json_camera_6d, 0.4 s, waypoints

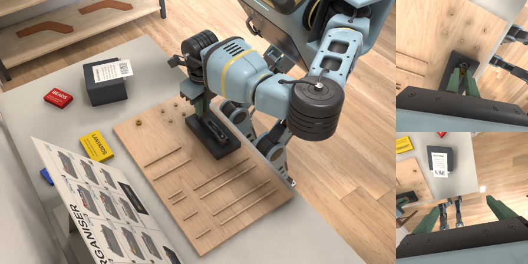R -219 -461 1051, 3 63 78, -55 -64 54, 110. L 12 -62 1059, 3 63 78, 73 -54 41, 15. Base. Camera 860, -3 -63 -78
{"right": {"position": [-0.219, -0.461, 1.051], "rotation": [-0.837, 0.440, -0.325, -0.546, -0.641, 0.539], "gripper": 0.110}, "left": {"position": [0.012, -0.062, 1.059], "rotation": [-0.684, -0.554, 0.475, 0.729, -0.545, 0.415], "gripper": 0.015}, "base": [0.000, 0.000, 0.000]}

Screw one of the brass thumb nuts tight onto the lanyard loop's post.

{"right": {"position": [-0.219, -0.461, 1.051], "rotation": [-0.837, 0.440, -0.325, -0.546, -0.641, 0.539], "gripper": 0.110}, "left": {"position": [0.012, -0.061, 1.059], "rotation": [0.212, -0.763, 0.611, 0.977, 0.148, -0.154], "gripper": 0.000}, "base": [0.000, 0.000, 0.000]}
